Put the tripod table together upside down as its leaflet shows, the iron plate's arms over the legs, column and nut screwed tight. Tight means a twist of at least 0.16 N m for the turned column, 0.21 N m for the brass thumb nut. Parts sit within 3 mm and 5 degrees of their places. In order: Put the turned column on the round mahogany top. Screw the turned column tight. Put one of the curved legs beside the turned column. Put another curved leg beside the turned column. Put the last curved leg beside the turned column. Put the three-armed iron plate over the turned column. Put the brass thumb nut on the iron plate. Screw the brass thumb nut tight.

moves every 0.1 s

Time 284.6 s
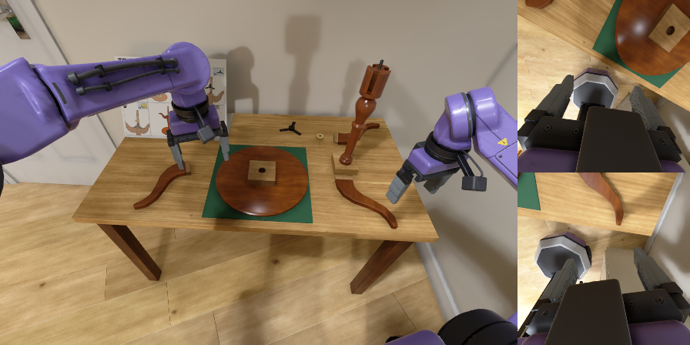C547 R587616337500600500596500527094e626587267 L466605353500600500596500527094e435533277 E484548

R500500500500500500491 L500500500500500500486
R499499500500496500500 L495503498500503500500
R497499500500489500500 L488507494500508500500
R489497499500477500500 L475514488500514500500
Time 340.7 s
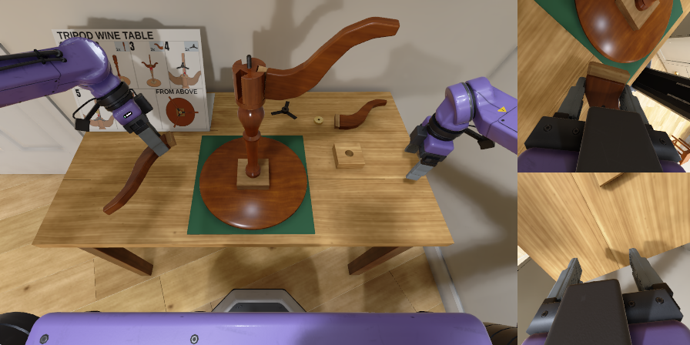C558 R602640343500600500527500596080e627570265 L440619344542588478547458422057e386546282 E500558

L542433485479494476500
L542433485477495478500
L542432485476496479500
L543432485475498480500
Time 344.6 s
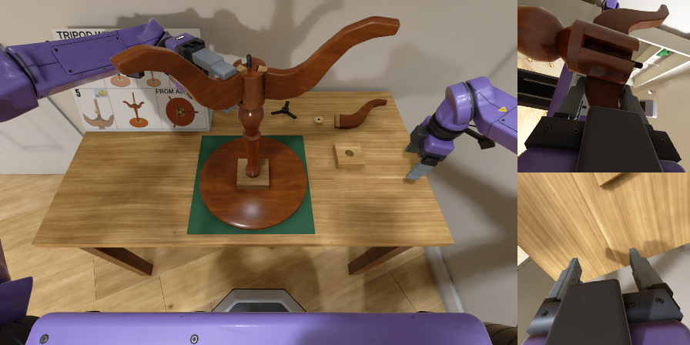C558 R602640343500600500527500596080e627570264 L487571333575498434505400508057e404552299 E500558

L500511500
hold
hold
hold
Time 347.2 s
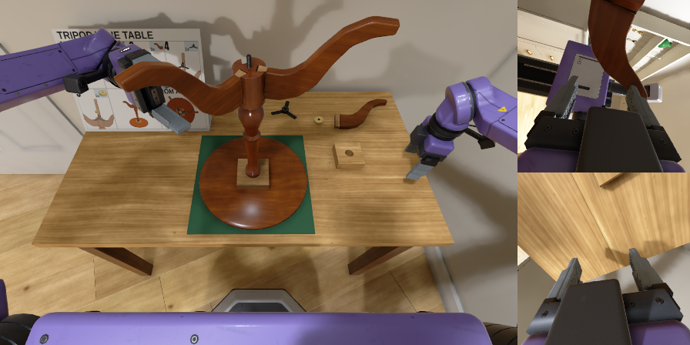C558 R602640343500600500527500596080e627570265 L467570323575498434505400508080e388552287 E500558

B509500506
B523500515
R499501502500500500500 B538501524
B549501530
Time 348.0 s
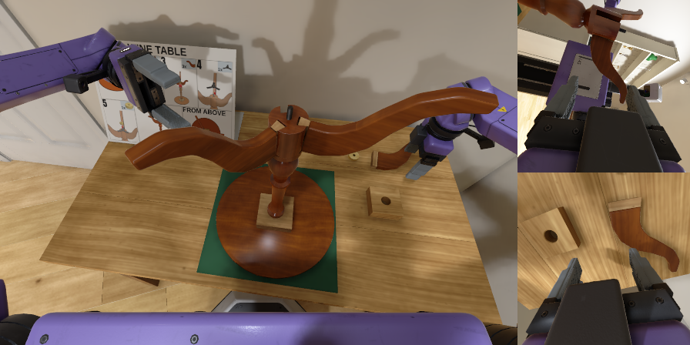C558 R602640343500600500527500596080e627570264 L467570323575498434505400509080e388552286 E500558

B525500517
R501498497
hold
hold
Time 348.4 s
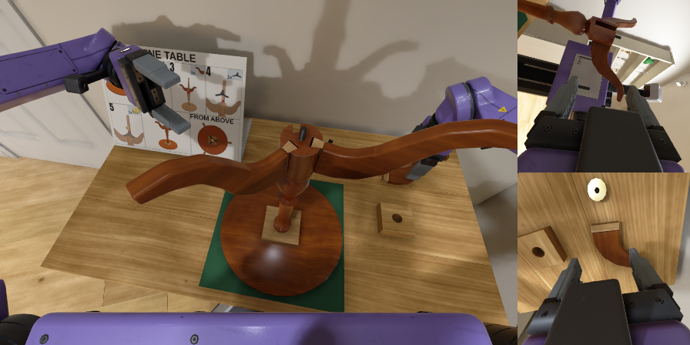C558 R602640343500600500527500596080e627570264 L467570323575498434505400508080e388552287 E500558

hold
hold
hold
hold
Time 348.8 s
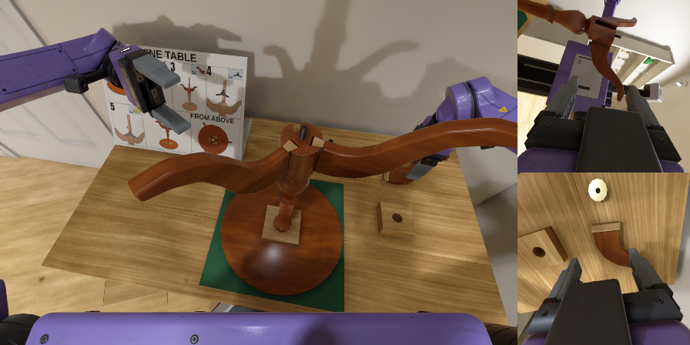C558 R602640343500600500527500596080e627570264 L467570323575498434505400508080e388552287 E500558

hold
hold
hold
hold
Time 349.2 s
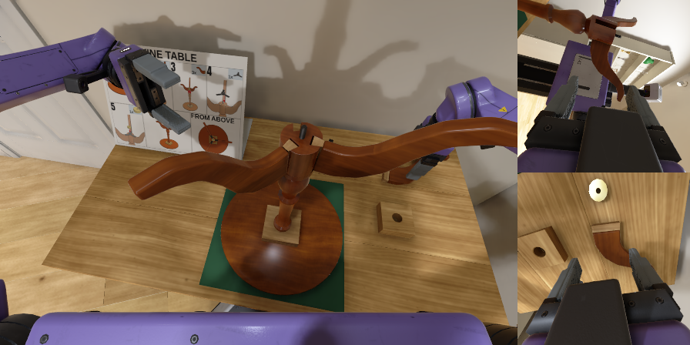C558 R602640343500600500527500596080e627570264 L467570323575498434505400508080e388552287 E500558

hold
R500503502
R499508504
R498512506500499500500
R498514506
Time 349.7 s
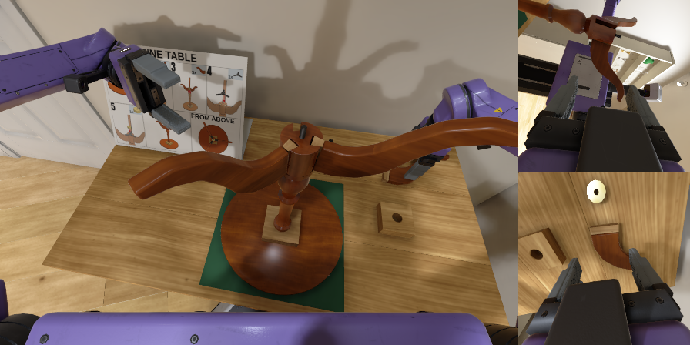C558 R602642344500600500527500596080e627571266 L467570323575498434505400508080e388552287 E500558

R498512505
R500508503
R500504501
R500502500
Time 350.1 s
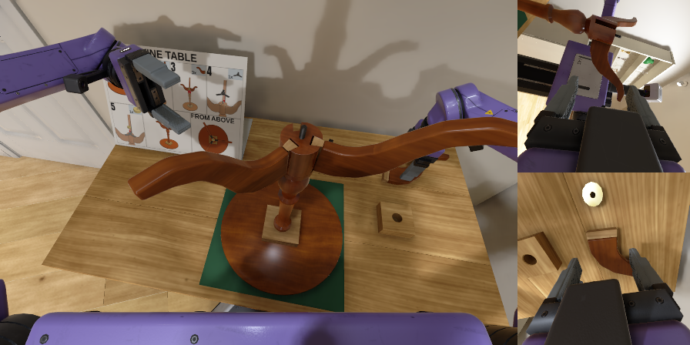C558 R601645346500600500526500596080e626571268 L467570323575498434505400508080e388552287 E500558

hold
hold
hold
R500505500
R500512500
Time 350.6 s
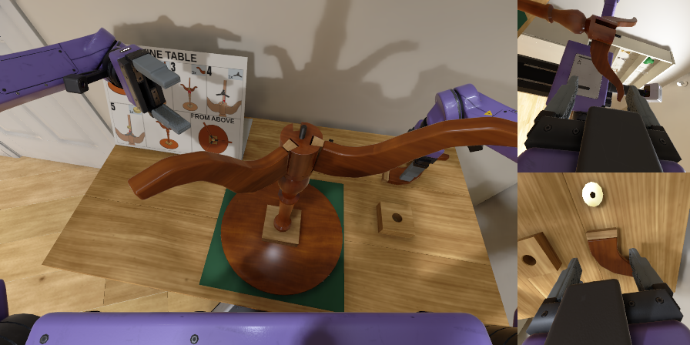C558 R601646346500600500526500596080e626571268 L467570323575498434505400508080e388552287 E500558

R500522500
R500529501
R500530500
R500525500
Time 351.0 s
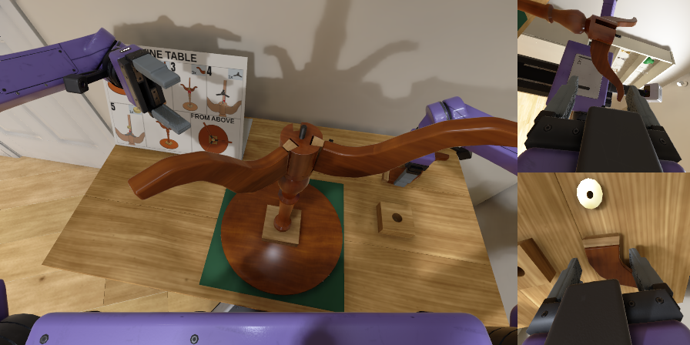C558 R601655346500600500526500596080e625574270 L467570323575498434505400508080e388552287 E500558

R500517500
R500511500
hold
hold
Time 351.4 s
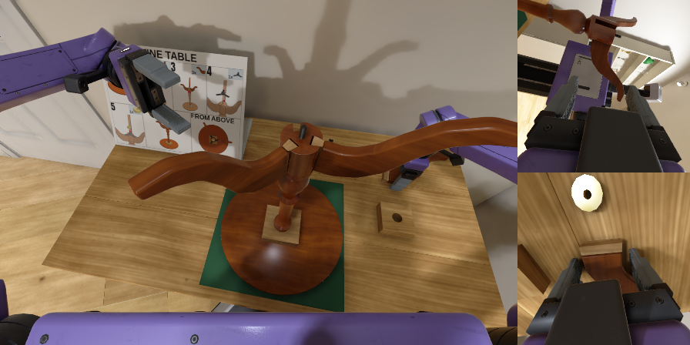C558 R601660346500600500526500596080e624575271 L467570323575498434505400508080e388552287 E500558

hold
R500500500500500500460
R500500500500500500460
R500500500500500500460
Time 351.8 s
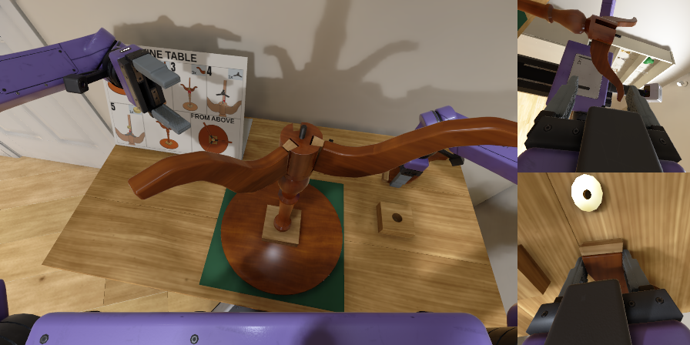C558 R601660346500600500526500596057e624575271 L467570323575498434505400508080e388552287 E500558

R500500500500500500490
R500499500500500500490
R500495500500500500490
R500489500
R499479500500500501500
R496469500500500503500
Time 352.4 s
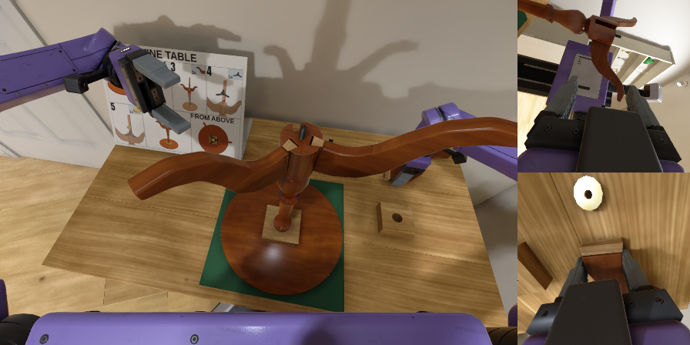C558 R601657346500600500526500596057e625574270 L467570323575498434505400508080e388552287 E500558

R485460500500499509500
R472454501500497516500
R458450501501490521500
R448447500503482525500
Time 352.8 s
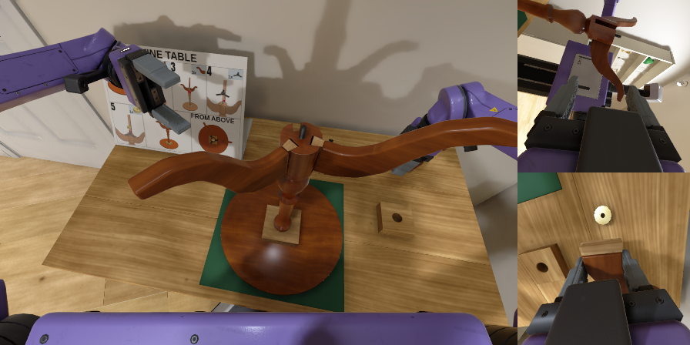C558 R595644346487599500524503597057e626571267 L467570323575498434505400508080e388552287 E500558

R442445498506475526500
R440444497509471527500
R440443495512469528500
R440442492514469528500
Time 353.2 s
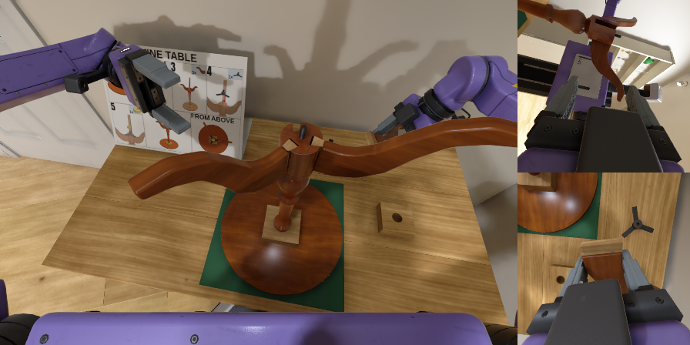C558 R571621345452588498487495599057e626569267 L467570323575498434505400508080e388552287 E500558

R441442490517469529500
R442441488519470529500e498503505
R443441485522471530500
R444441482524473530500
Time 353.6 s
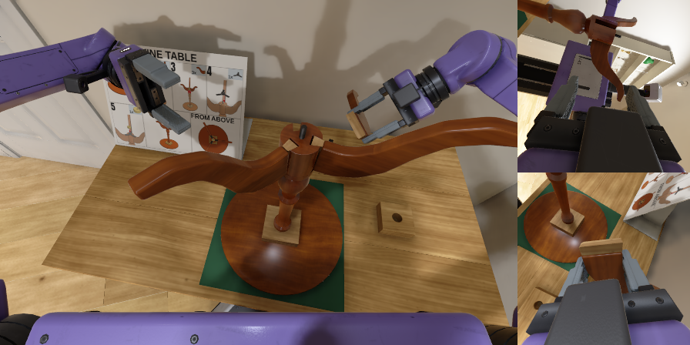C558 R553603342429570493460468586057e625569269 L467570323575498434505400508080e388552287 E500558

R446440479526476530500
R448440477527479531500
R450440474529481531500
R452441471530484531500
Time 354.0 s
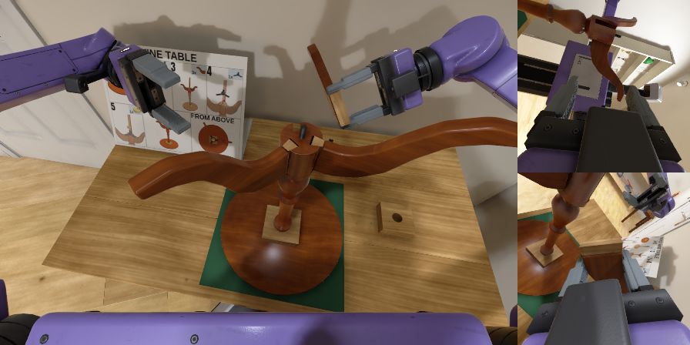C558 R531578333409539487460424551057e625570270 L467570323575498434505400508080e388552287 E500558

R455445470530488530500
R459452470528492528500
R466462473525495525500
R473472476522497521500
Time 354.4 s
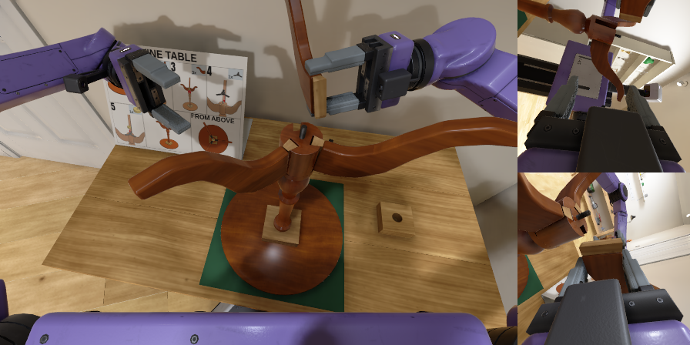C558 R515560322402512484486402515057e624572271 L467570323575498434505400508080e388552287 E500558

R481485482519499515500
R487494487516500510500e500511499
R493500493510500505500
R497503496505500502500
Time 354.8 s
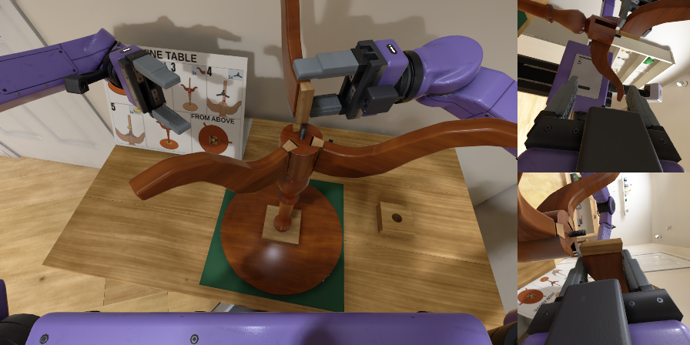C558 R510557317401501484500400495057e624576271 L467570323575498434505400508080e388552287 E500558

hold
hold
hold
R500500501500501501500
R500500502500502501500
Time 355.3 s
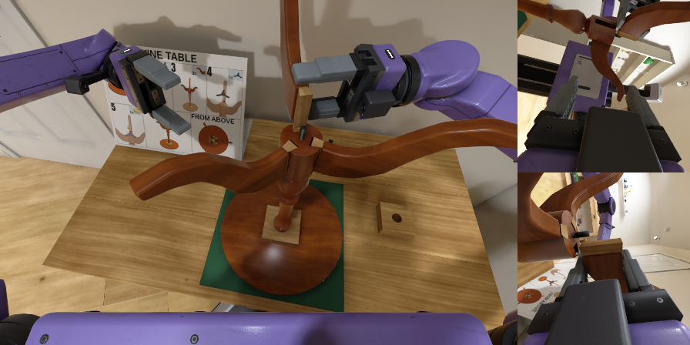C558 R510558317401500484501400492057e624577270 L467570323575498434505400508080e388552287 E500558

R500501501
R500502500
R500504500
R500506500
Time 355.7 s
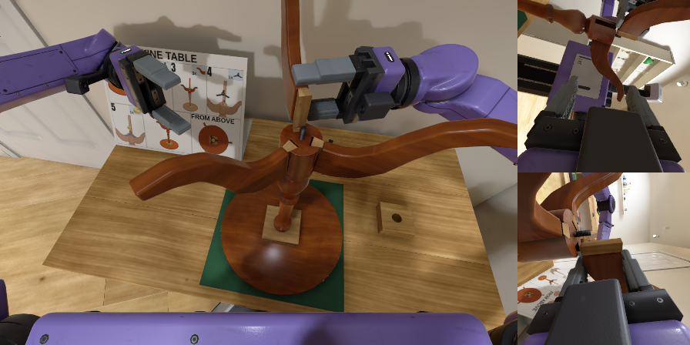C558 R510558317401500486501400493057e625577270 L467570323575498434505400508080e388552287 E500558

R500508500
R500509499
hold
R500503499
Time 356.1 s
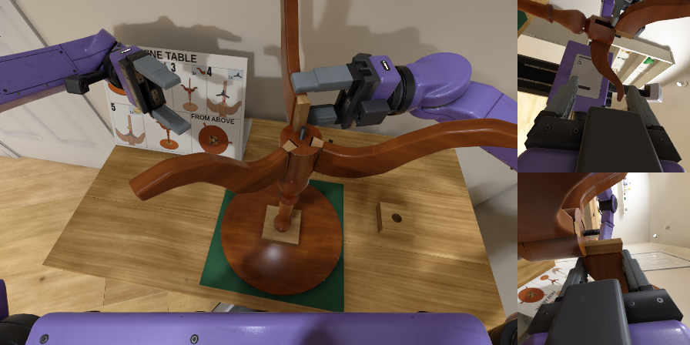C558 R510561317401500486501400493057e625578269 L467570323575498434505400508080e388552287 E500558

hold
hold
hold
R500505500
R500511500
